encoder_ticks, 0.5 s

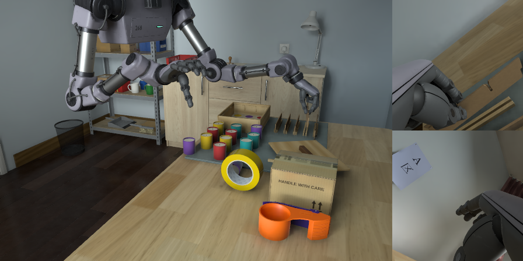R joints -17 9 140 146 36 -149, 475 -245 296, 80 -29 -53, 53 -7 84, 96, tips 15 -12 123, 26 105 124, 5 106 125, -16 106 122, -40 102 103. L joints 27 9 74 2 -65 11, 631 366 97, 0 0 -100, -98 -21 -1, 0, tips 15 -42 124, 21 -55 126, 5 -54 125, -11 -40 63, -27 -37 58. Torso joints 459. Base. Camera 979 -981 496, -54 77 -35, 82 57 -2
1854,2151,3645,3708,2457,350,96,15,-12,123,26,105,124,5,106,125,-16,106,122,-40,102,103,2354,2153,2893,2068,1312,2169,0,15,-42,124,21,-55,126,5,-54,125,-11,-40,63,-27,-37,58,459,0,0,2048

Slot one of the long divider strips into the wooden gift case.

1854,2151,3645,3708,2457,350,96,15,-12,123,26,105,124,5,106,125,-16,106,122,-40,102,103,2167,2162,3215,2069,1195,2197,0,18,-67,113,20,-42,120,5,-42,118,-11,-41,59,-27,-37,55,459,0,0,2048
